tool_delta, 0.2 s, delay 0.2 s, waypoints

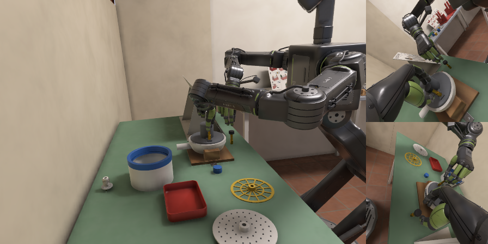R 190 347 1039, 0 100 0, -47 0 -88, 32, tips 15 23 124, 24 70 125, 6 71 125, -10 40 66, -22 39 60. L 81 311 909, -4 96 29, -26 27 -93, 32, tips 15 -23 125, 23 -70 126, 6 -70 125, -10 -40 66, -21 -39 59. Base. Camera 457, -2 31 95, 100 7 0

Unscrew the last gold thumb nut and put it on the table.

R500500500500500500501t500500500i500501500m500500500r500500500l501499499 L500501501498501533489t500494500i500507500m500505500r500500500l500500500 B500500500
